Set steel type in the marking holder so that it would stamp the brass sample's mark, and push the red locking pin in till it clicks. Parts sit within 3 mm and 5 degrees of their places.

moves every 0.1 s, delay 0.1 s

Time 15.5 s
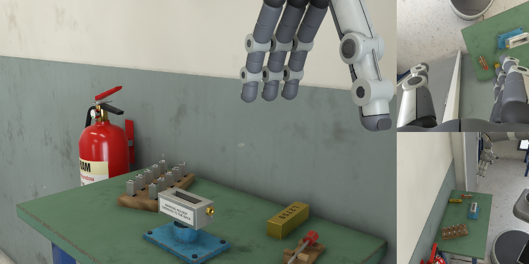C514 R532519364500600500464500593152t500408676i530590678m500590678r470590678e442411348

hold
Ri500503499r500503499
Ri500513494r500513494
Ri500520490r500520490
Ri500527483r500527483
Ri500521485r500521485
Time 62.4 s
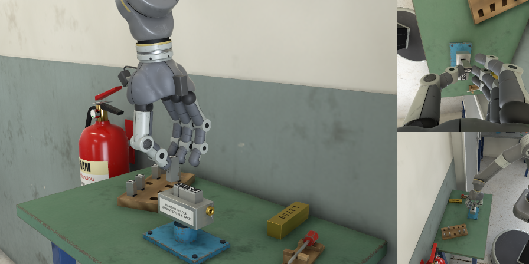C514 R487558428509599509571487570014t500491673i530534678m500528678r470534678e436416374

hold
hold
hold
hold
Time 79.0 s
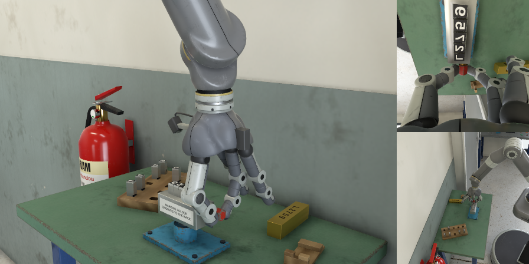C514 R509575413504600504571494570011t500481674i530601674m500516677r470601675e455426382

hold
hold
R497500503t500519492i500499500m500470485r500504498e497501503
R499500501t500501500i500502499m500499500r500501500e499501502
R500500500t500499500m500501500e501500500
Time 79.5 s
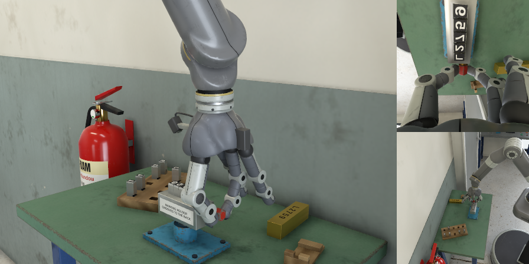C514 R509575413504600504571494570012t500481674i530598675m500516677r470601674e455427382

R500498500t500498500m500502500e500499499
R500489500t500497499m500502499e494495496
R501478499t500493500i500507496m500506500r500508495e489490491
R504468495499501499500t500492500i500515490m500507500r500516489e486486485
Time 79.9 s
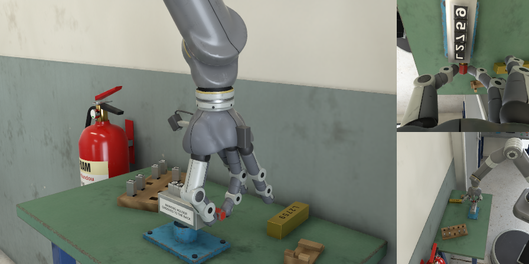C514 R509572413504600504571494570019t500478675i530600674m500520677r470600675e452424380

R508462491t500495501i500516490r500513491e485485481
R510461491i500515489r500515489e487486480
R510465491i500510492e489489482
R508474493e492493487
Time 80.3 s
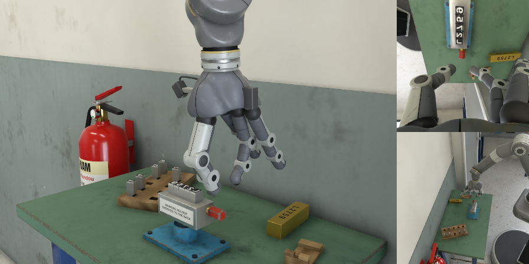C514 R512555409505600504572494570031t500472675i530619662m500526678r470613667e446418371

R505482496i500503497e495496492
R502491498i500505496r500505496e498498497
R501498499i500503497r500505496
Ri500505496r500505496
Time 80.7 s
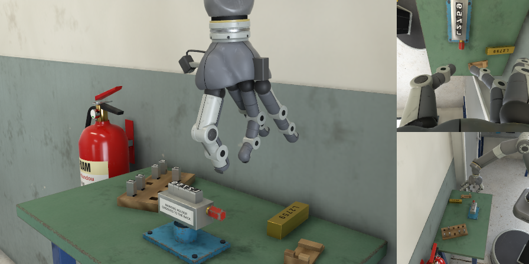C514 R514549408505600503572494570032t500471676i530619662m500527678r470620661e444416369

Ri500505496r500504497
hold
hold
hold
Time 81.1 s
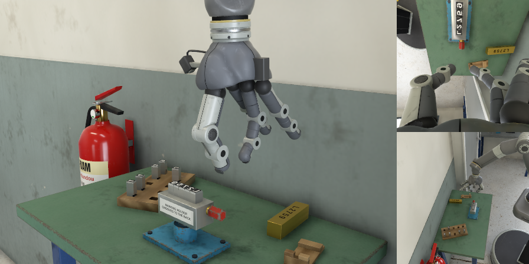C514 R514549407505600503572494570032t500471676i530623658m500527678r470624658e444416369

Ri500501499
hold
hold
hold
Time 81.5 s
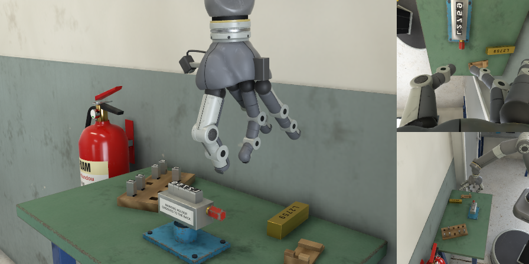C514 R514549407505600503572495570032t500471676i530624657m500527678r470624658e444416369

hold
hold
hold
hold
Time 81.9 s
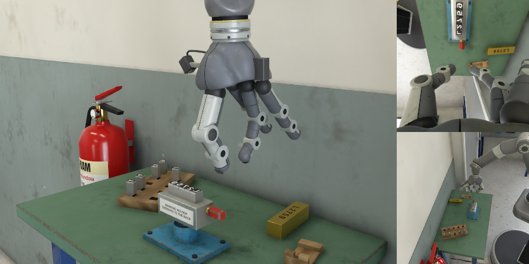C514 R514549407505600503572495570032t500471676i530625657m500527678r470624658e444416369

done
